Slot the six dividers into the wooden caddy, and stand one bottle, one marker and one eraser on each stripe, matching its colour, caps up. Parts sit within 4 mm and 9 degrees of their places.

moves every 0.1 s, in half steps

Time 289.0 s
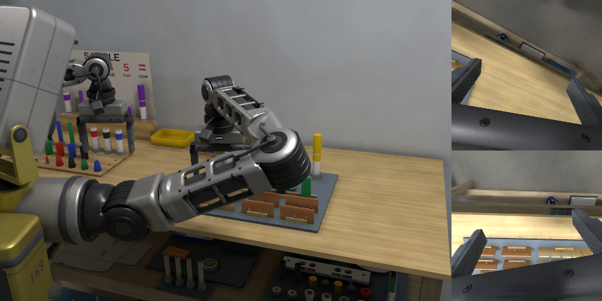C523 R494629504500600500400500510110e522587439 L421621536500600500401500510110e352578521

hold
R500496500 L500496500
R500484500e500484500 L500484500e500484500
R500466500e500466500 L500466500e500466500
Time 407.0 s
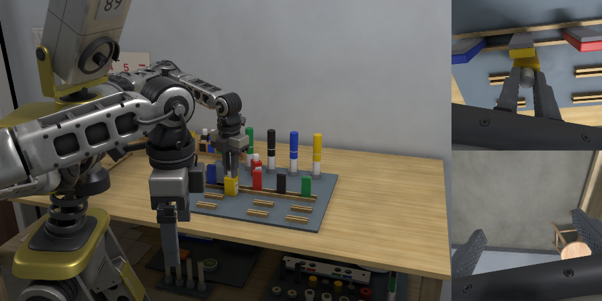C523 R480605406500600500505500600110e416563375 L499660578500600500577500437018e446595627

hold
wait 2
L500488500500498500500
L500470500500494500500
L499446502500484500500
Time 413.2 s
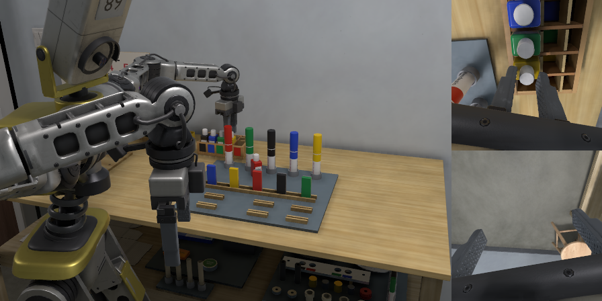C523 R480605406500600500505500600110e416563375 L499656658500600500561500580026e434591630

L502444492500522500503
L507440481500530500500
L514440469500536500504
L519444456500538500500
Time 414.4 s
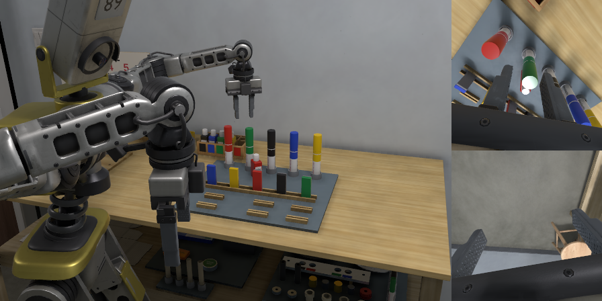C523 R480605406500600500505500600110e416563375 L511632627500600501599500513036e441591628

L527506430498538499500
L526518432500538500500
L525532438500538500500
L520548451499538502500e522504494
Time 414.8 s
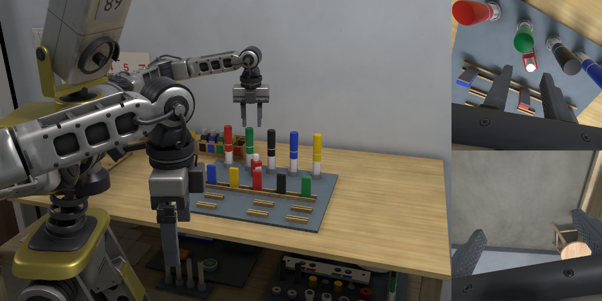C523 R480605406500600500505500600110e416563375 L517636612500600501599500484036e447593626

L515558463500536500500e515504495
L509556477498532499500e509510496
L504552489498528499500
L502536497500518500500
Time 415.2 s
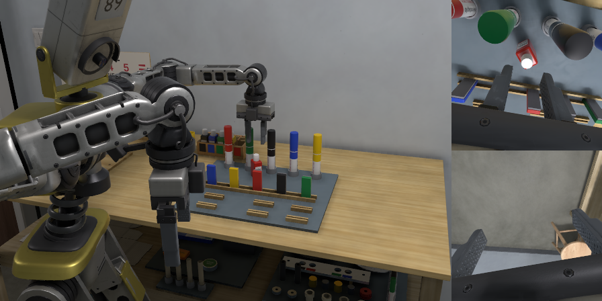C523 R480605406500600500505500600110e416563375 L519648607500600500592500461036e450595626

L501522498500510500500
L500510500
L499504502500502500500
hold
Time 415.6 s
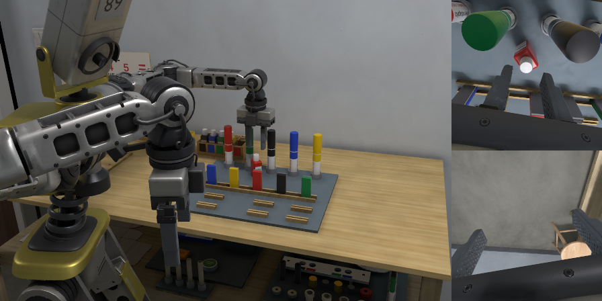C523 R480605406500600500505500600110e416563375 L519651606500600500590500456036e450595625

hold
L500506500
L499514502
L499522502
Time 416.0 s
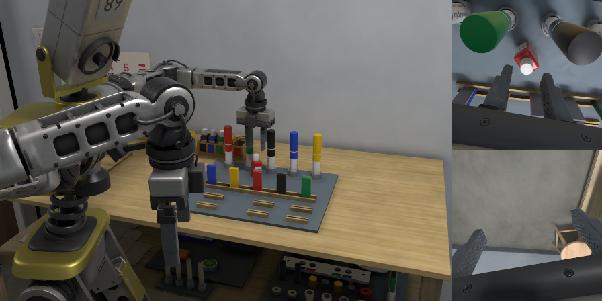C523 R480605406500600500505500600110e416563375 L519652607500600500590500456036e450596625

L500526500
L500528500
L500526500
L500520500
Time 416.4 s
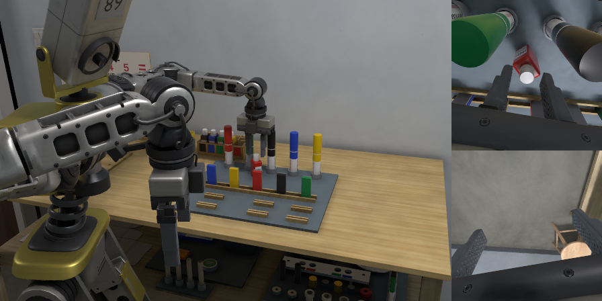C523 R480605406500600500505500600110e416563375 L519658607500600500590500456036e450597625

L501514498
L501508498
L500504500
hold
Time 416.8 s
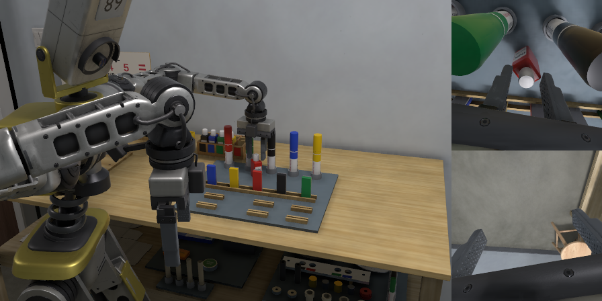C523 R480605406500600500505500600110e416563375 L519660607500600500590500456036e450597625

L500500500500500500474
hold
L500500500
hold
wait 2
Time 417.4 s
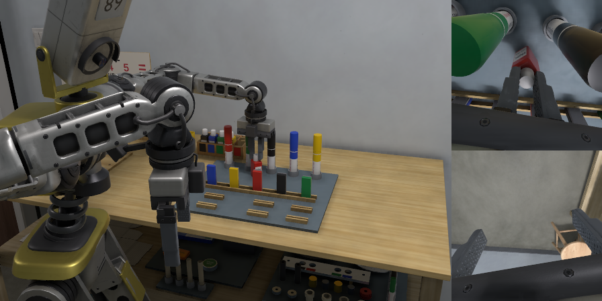C523 R480605406500600500505500600110e416563375 L519660607500600500590500456018e450598625

L500486500
L500470500
L500442500
L498418499
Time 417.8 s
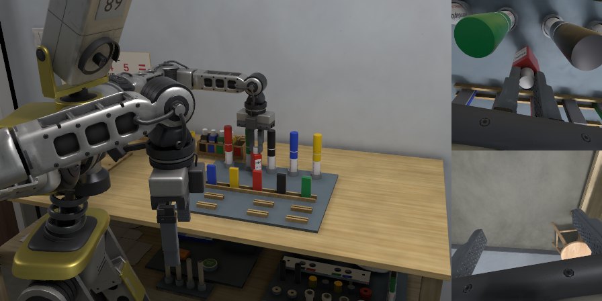C523 R480605406500600500505500600110e416563375 L519654607500600500590500456018e450596625

L499400502500506500500
L500394504500514500500
L497394512500520500500
L494398522500522500500
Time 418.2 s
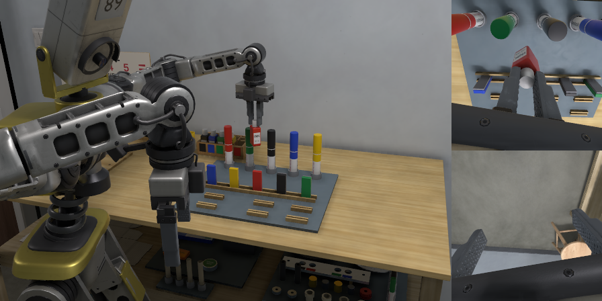C523 R480605406500600500505500600110e416563375 L519629609500600500584500446018e450592625

L489408542500524500500
L483424564500524500500
L480454586500524500500
L475486597500524500500
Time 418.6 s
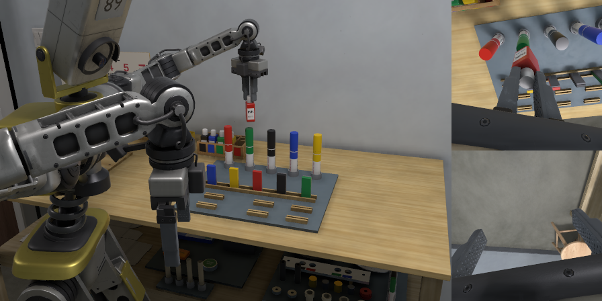C523 R480605406500600500505500600110e416563375 L515615623500600500573499432018e449589626

L475512601500524500500
L474532599500524500500
L476548592502524501500
L478560585503524499500
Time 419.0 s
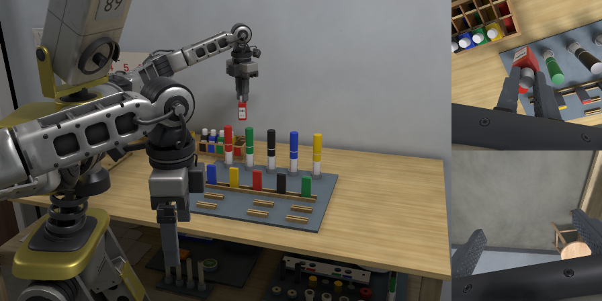C523 R480605406500600500505500600110e416563375 L510621642500600499562500422018e443589628

L482574570501524498500
L485584556500522500500
L491580534500520500500
L496570519501516498500
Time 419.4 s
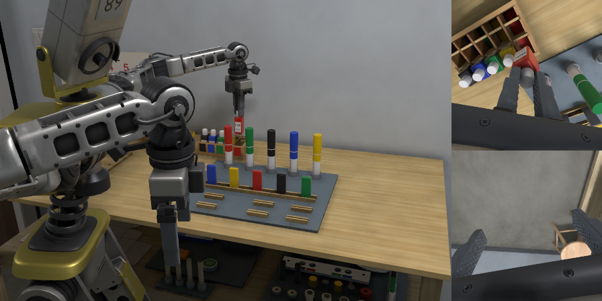C523 R480605406500600500505500600110e416563375 L507638654500600499548499412018e440591628

L498548508501512498500
L499528502500508500500
L500512500
hold
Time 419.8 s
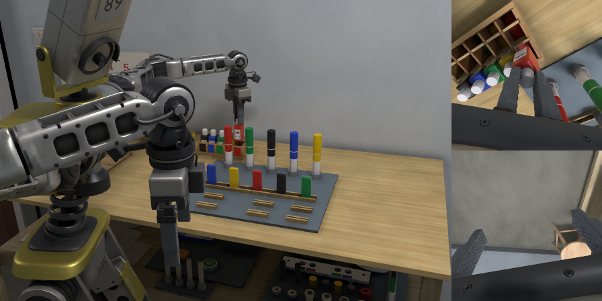C523 R480605406500600500505500600110e416563375 L507646655500600499543499410018e439592629

hold
hold
L503504499
L503508499
L500512500
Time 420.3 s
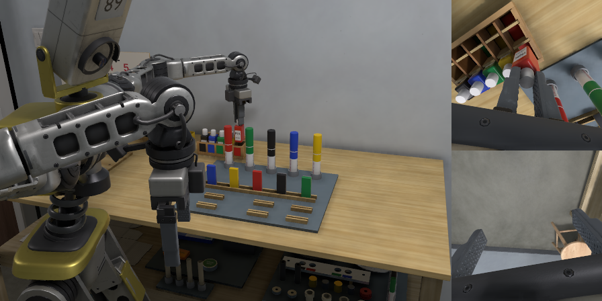C523 R480605406500600500505500600110e416563375 L507647655500600499543499410018e440592628

L500510500
L500510500
L500512500
L500518500
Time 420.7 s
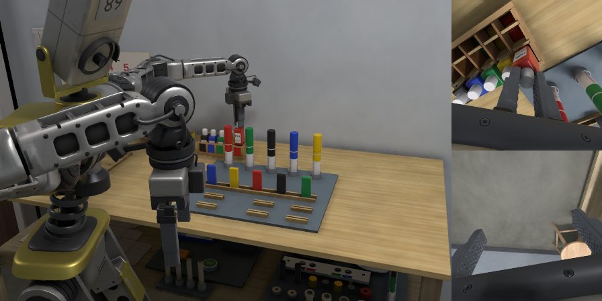C523 R480605406500600500505500600110e416563375 L507650655500600499543499410018e440593628

L500522500
L500526500502500501500
L500530500
L500530500
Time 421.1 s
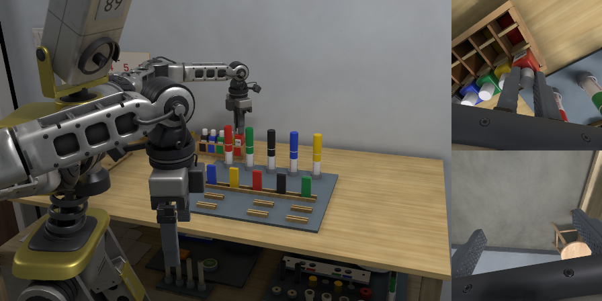C523 R480605406500600500505500600110e416563375 L507656655500600500543500410018e440594628

L500526500
L500518500
L500510500
L500504500
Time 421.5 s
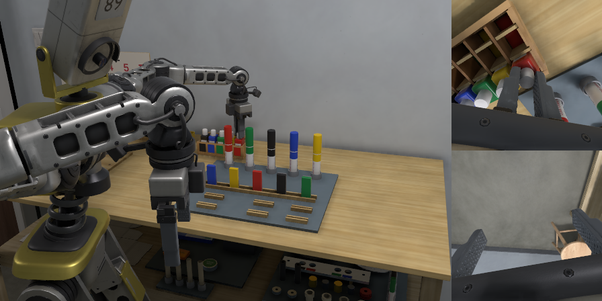C523 R480605406500600500505500600110e416563375 L507659655500600500543500410018e441594628

hold
hold
L500500500500500500510
L500500500500500500508
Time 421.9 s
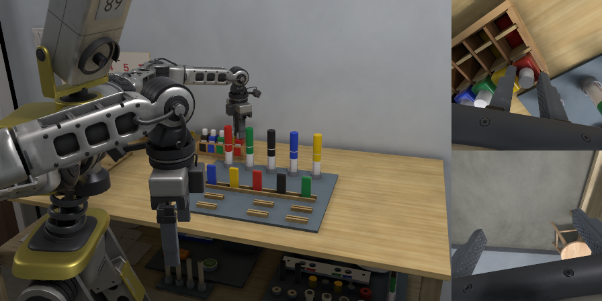C523 R480605406500600500505500600110e416563375 L507659655500600500543500410028e441594628

hold
hold
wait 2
L500488500
L501472498
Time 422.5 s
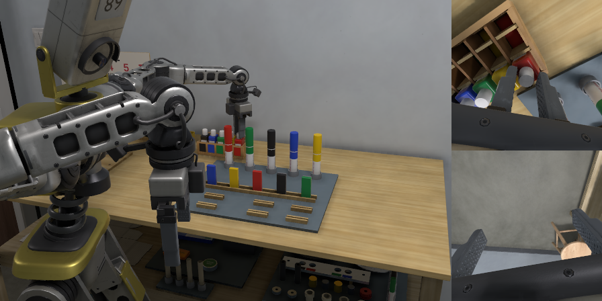C523 R480605406500600500505500600110e416563375 L507659655500600500543500410026e441594628

L500450496500506500500
L503434490500512500503
L509424473500516500500
L517422452500520500503
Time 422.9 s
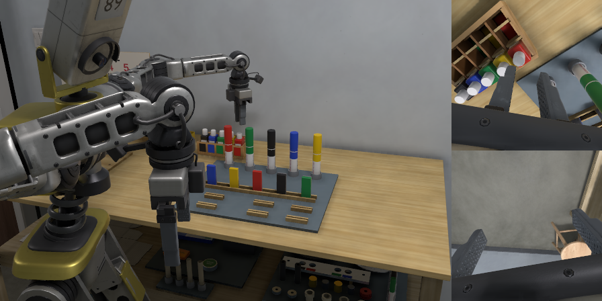C523 R480605406500600500505500600110e416563375 L508643651500600500534500406032e440592628

L525434431500524500500
L530452413499524502500e517494499
L534472406499522502500e524496495
L536484403500522500500e529498494
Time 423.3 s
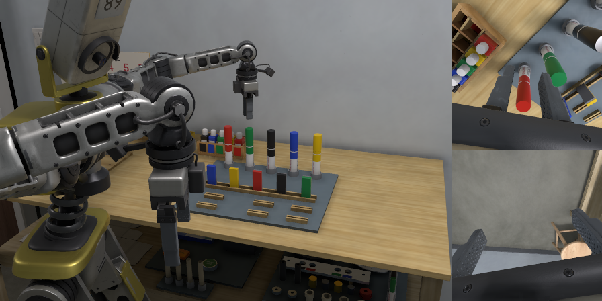C523 R480605406500600500505500600110e416563375 L515634632500600500517500402032e443591628

L535494402500522500500
L535500402500524500500
L535506402499524502500
L536510400499522502500
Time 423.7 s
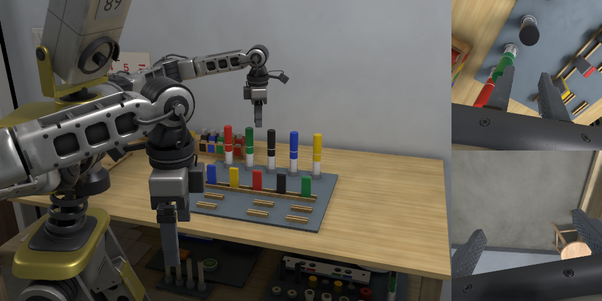C523 R480605406500600500505500600110e416563375 L523634611499600501500501400032e452592625

L536512400498522499500
L535516402498522499500
L534520404500522500500
L533526405500524500500
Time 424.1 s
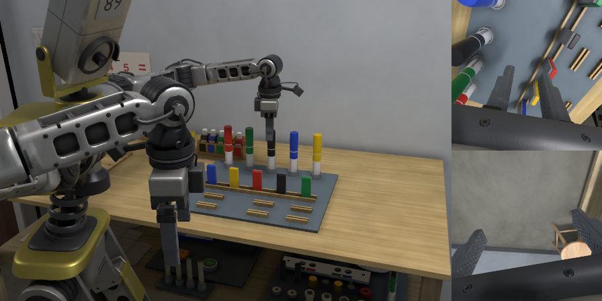C523 R480605406500600500505500600110e416563375 L530638590500600501483501401032e463595619

L532536410500522500500
L529546420500522500500
L522552439500518500500
L513552462498514499500
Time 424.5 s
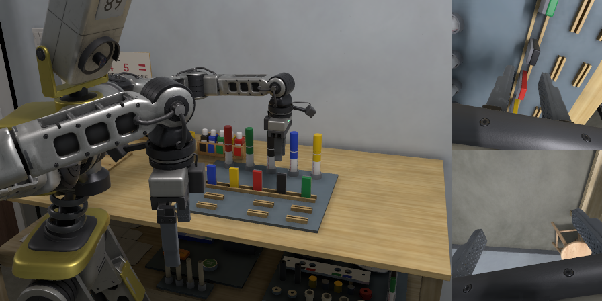C523 R480605406500600500505500600110e416563375 L536648575500600501469501405032e473599611

L508540482498510499500
L502526492500508500500
L501512498
hold
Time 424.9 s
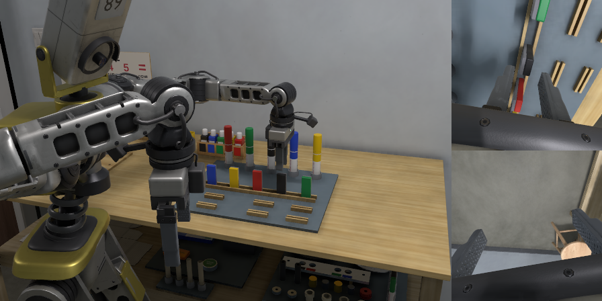C523 R480605406500600500505500600110e416563375 L536653573500600501464501407032e474602610

hold
hold
L502508501498498499500
L502516501
L502526501
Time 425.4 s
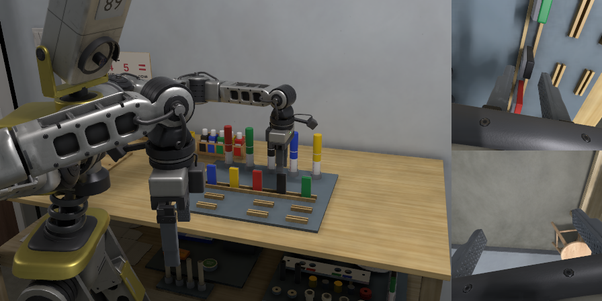C523 R480605406500600500505500600110e416563375 L536655573500600500465500406032e474602610

L500530500
L500532500
L500528500
L500522500
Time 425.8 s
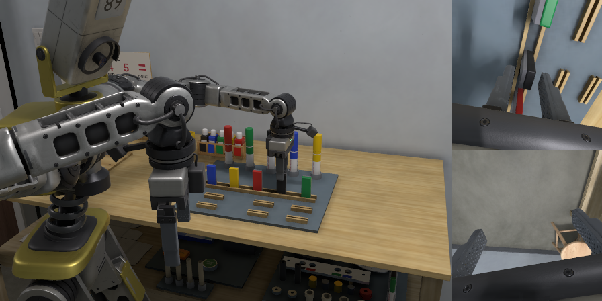C523 R480605406500600500505500600110e416563375 L536661573500600500465500406032e474605609

L500516500
L500510500
hold
hold
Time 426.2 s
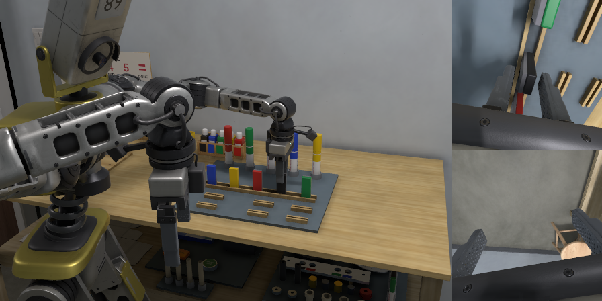C523 R480605406500600500505500600110e416563375 L536663573500600500465500406032e474605609

L500500500500500500477
hold
hold
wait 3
L500488500
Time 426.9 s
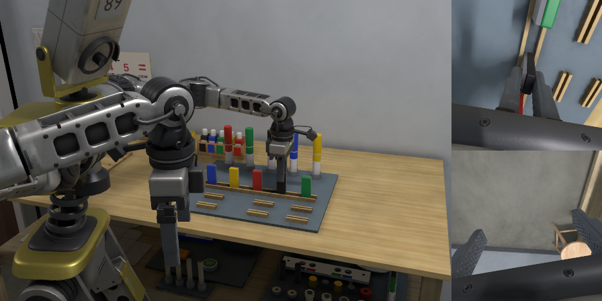C523 R480605406500600500505500600110e416563375 L536663573500600500465500406015e474605609

L500470500
L499446502
L497426505
L495410513e496462511
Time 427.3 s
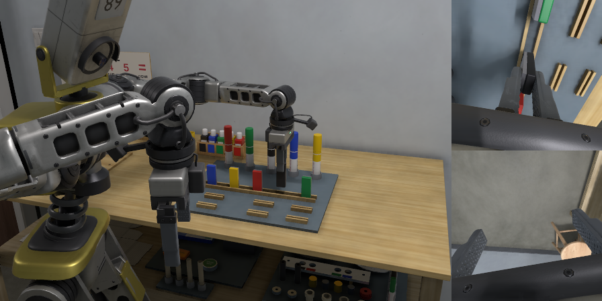C523 R480605406500600500505500600110e416563375 L536653574500600500465500406015e474602610

L489402522e492460514
L481404535e484462519
L474412547
L468424562
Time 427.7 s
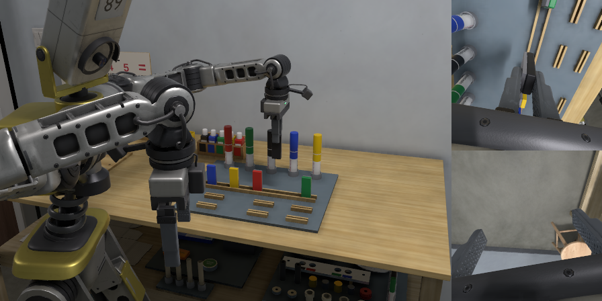C523 R480605406500600500505500600110e416563375 L533635579500600500465500406015e470594614

L462438575
L457454584
L456468590
L454482594
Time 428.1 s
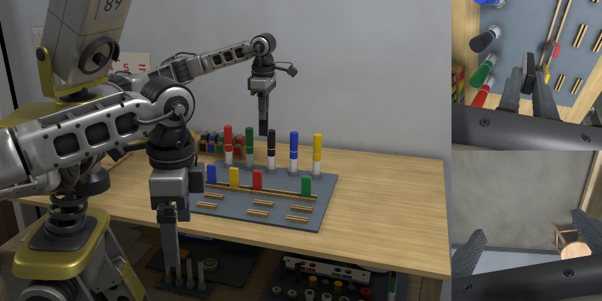C523 R480605406500600500505500600110e416563375 L525622596500600500465500406015e459590622

L453492595500502500500
L451502594
L451506594
L453512595
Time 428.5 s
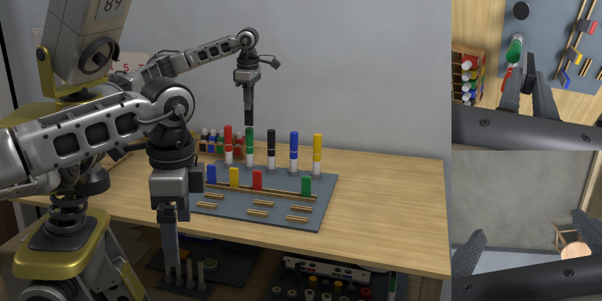C523 R480605406500600500505500600110e416563375 L513621619500600500464500407015e445589627

L453516595
L453518595
L454518594
L452518593
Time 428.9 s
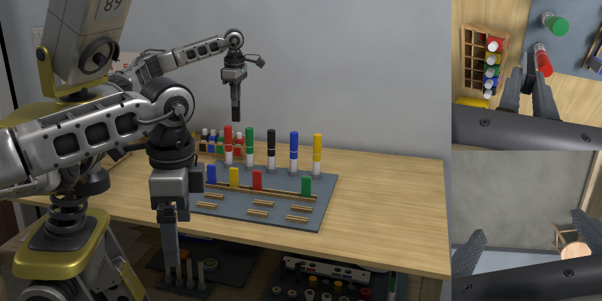C523 R480605406500600500505500600110e416563375 L504624637500600500464500407015e434589629

L452520593
L454522594
L455526592503500499500
L453530591
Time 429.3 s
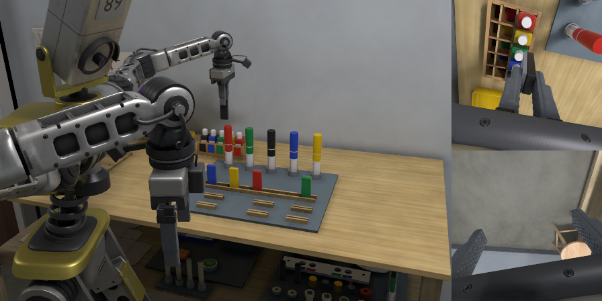C523 R480605406500600500505500600110e416563375 L494629657500600500464500407015e428588630

L454534589
L457544584
L462552575
L473556558
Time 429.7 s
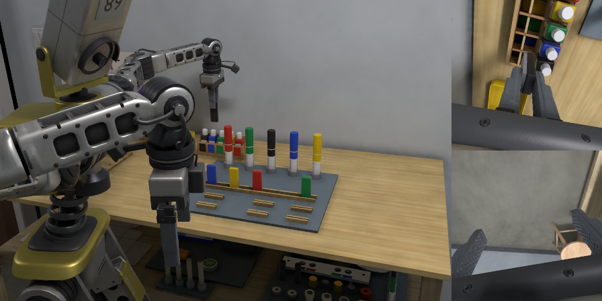C523 R480605406500600500505500600110e416563375 L485638675500600500464500407015e429588630

L482554538
L491542520
L498528508
hold
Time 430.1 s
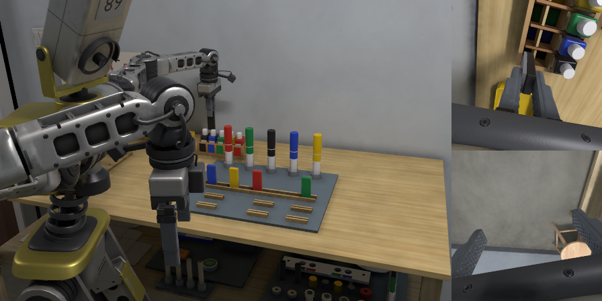C523 R480605406500600500505500600110e416563375 L481648683500600501464501407015e432590630

L500504500
hold
hold
L499504497
L500508496500502500500
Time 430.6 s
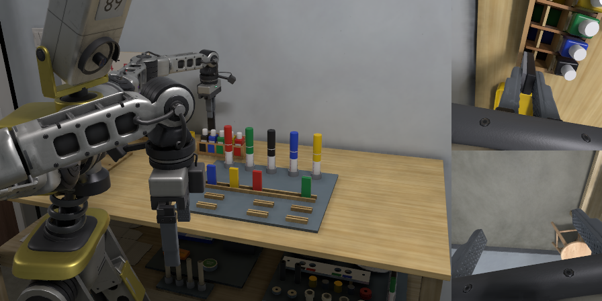C523 R480605406500600500505500600110e416563375 L481649683500600501464501407015e432590630

L501510498
L500510500
L500512500
L500512500
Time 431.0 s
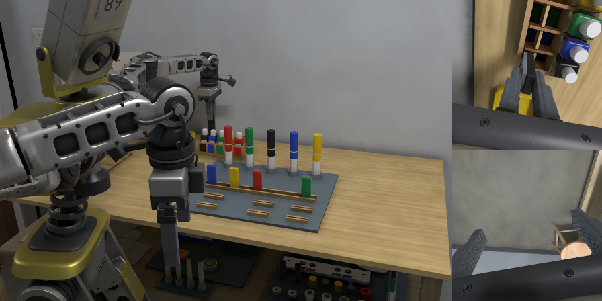C523 R480605406500600500505500600110e416563375 L481652682500600501463501407015e432590630

L500516500
L500522500
L500528500
L500530500
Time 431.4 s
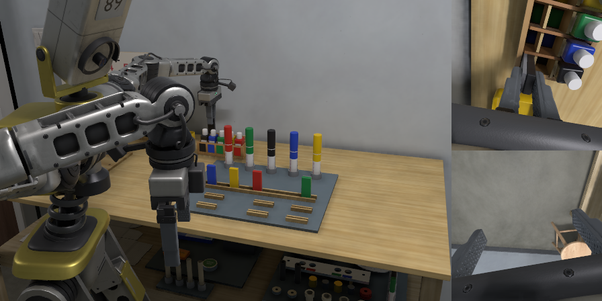C523 R480605406500600500505500600110e416563375 L481656683500600501463501407015e432591630

L500528500
L500526500
L500520500
L500512500
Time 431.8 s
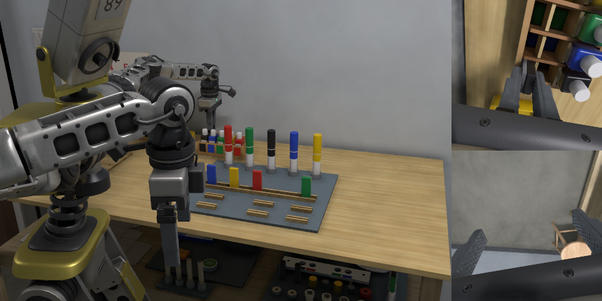C523 R480605406500600500505500600110e416563375 L481662682500600501463501407015e434592630

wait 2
L500500500
hold
L500500500500500500510
L500500500500500500509
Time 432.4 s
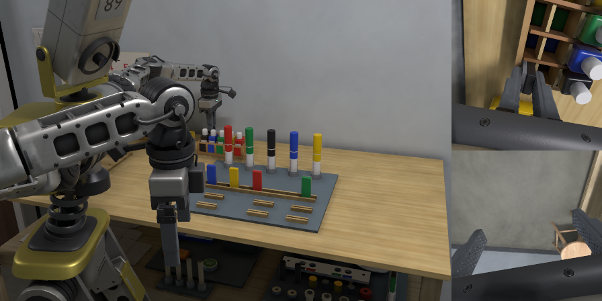C523 R480605406500600500505500600110e416563375 L481662682500600501463501407023e434592629

hold
hold
hold
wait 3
L500486500
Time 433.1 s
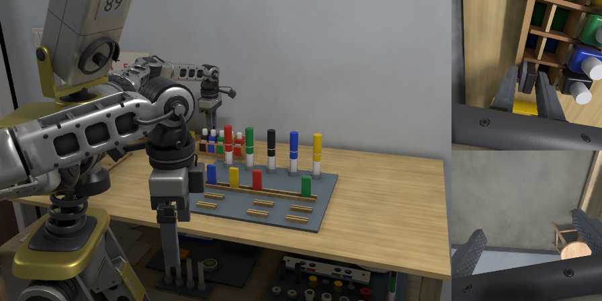C523 R480605406500600500505500600110e416563375 L481662682500600501463501407024e434592629

L501472498
L501454494
L501444482500500500503
L501446452
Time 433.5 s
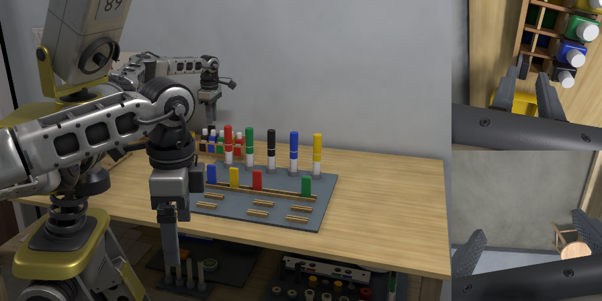C523 R480605406500600500505500600110e416563375 L481652680500600501463501407027e430589630

Re498500499 L501456419500500500506e432480501
L502472399
L503486393
L503496393497498501500
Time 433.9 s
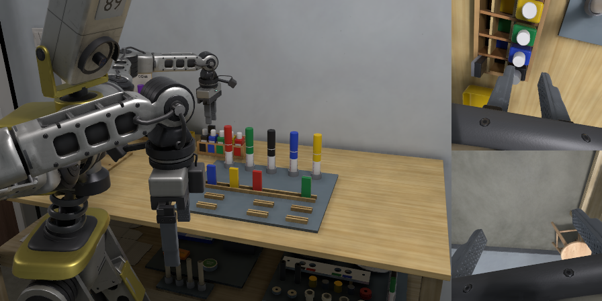C523 R480605406500600500505500600110e416563375 L482647658500600502463502407031e416585630

L504502391497498501500
L505504389
L502506390e483498497
L502506390e489502498
